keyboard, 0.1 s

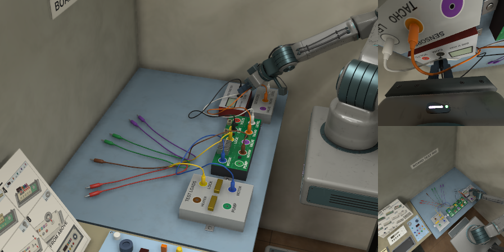R 208 934 1528, -53 76 37, -59 -1 -81, 10. Base. Camera 1008, 1 58 81, 100 -1 0

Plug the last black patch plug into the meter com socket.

> f4 x10
